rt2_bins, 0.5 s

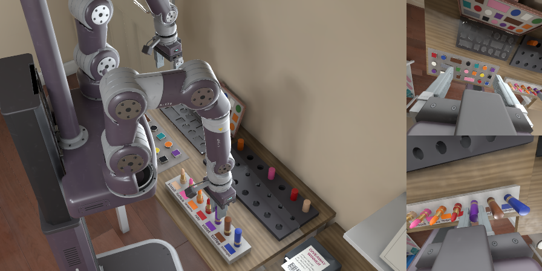R 293 -198 81, 0 -1 -100, 27 -96 1, 20. L 291 276 254, 1 0 -100, 35 -94 0, 94. Base. Camera -28 -1000 1260, 23 67 -71, 94 -33 -1

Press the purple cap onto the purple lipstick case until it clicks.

0 130 127 141 128 128 128 255 129 127 128 128 128 128 0 128 128 128
